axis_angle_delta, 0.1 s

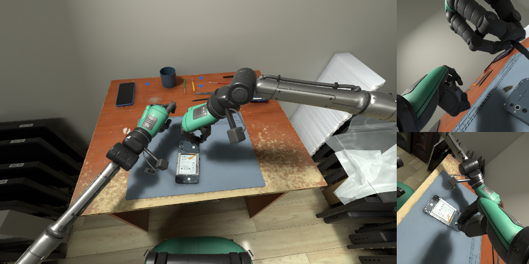R 426 3 848, 8 -7 -99, 3 100 -7, 0, tips 13 38 124, 21 48 122, 4 54 123, -9 33 67, -19 34 62. L 549 96 825, 73 -26 -63, -52 38 -76, 10, tips 17 -29 107, 18 -65 108, 6 -43 74, -10 -40 66, -21 -40 60. Base. Head 0 44. Camera 148 0 1258, 60 0 -80, 0 -100 0

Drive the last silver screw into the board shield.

right position: 0.0 0.0 0.1; gripper: 0.0; thumb: -0.2 0.8 -0.3; index: 0.0 -0.1 0.0; middle: 0.1 -0.5 -0.3; ring: 0.0 0.0 0.0; little: 0.1 0.0 0.0
left position: 0.0 0.0 0.0; gripper: 1.0; thumb: 0.0 0.0 0.0; index: 0.0 0.1 0.0; middle: 0.0 0.0 0.0; ring: 0.0 0.0 -0.1; little: 0.0 0.0 0.0
base: 0.0 0.0 0.0
head: 0.1 0.0
